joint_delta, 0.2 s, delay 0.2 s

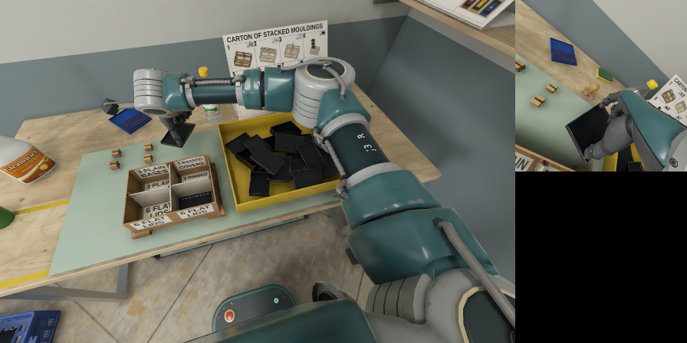R joints 89 11 -94 84 52 -77 78, 623 98 140, 1 -1 -100, 100 -1 1, 56, tips 14 -3 125, 22 92 126, 6 44 74, -10 40 66, -22 39 60. Torso joints 643. Base. Camera 124 -20 573, 54 -15 -83, -26 -97 0

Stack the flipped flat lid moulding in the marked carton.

R479561512598560656230512t500492498i500508498m500500500r500500500l500501500 T510 B500500500
